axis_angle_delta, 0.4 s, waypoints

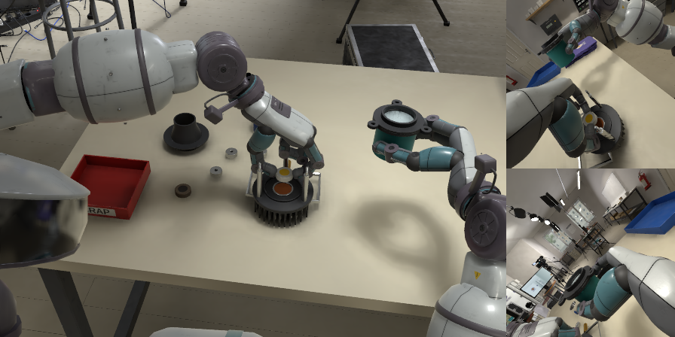R 684 -424 185, 56 80 -21, 82 -58 0, 57, tips 27 18 153, 30 96 154, 6 96 153. L 702 -240 75, -1 0 -100, 1 100 0, 14, tips 25 -34 133, 26 -81 136, 9 -56 79. Base. Camera -39 -234 746, 75 5 -66, 7 -100 0

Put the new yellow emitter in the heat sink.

right position: 0.0 0.0 0.0; rotation: 0.02 -0.06 1.00 0.1; gripper: 4.3; thumb: 0.1 4.2 -1.1; index: -0.1 -2.5 -0.5; middle: 0.0 -1.5 -0.4
left position: -0.1 0.1 -1.8; rotation: -0.75 -0.60 0.29 0.1; gripper: 0.0; thumb: 0.0 -0.4 -0.2; index: 0.1 0.6 -0.2; middle: 0.0 0.0 0.0
base: 0.0 0.0 0.0
